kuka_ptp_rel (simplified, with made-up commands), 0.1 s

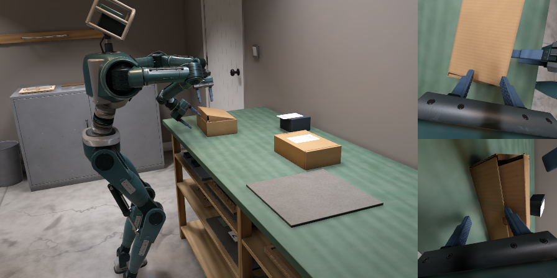R joints 91 7 -120 118 36 -91 40, 422 -16 57, 73 -8 -68, 67 -8 74, 70. L joints 92 28 -93 85 102 -71 -42, 516 47 145, 1 -34 -94, -99 10 -5, 55. Torso joints 409. Base. Camera -141 -1844 560, 31 90 -30, 94 -35 -5

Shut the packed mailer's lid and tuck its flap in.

R: PTP_REL {A1 0.20, A2 0.43, A3 -0.01, A4 0.66, A5 -0.04, A6 -0.16, A7 0.10}
L: PTP_REL {A1 -2.18, A2 -0.27, A3 -0.63, A4 -0.44, A5 -1.66, A6 1.72, A7 -0.31}
L: GRIP(36.4)
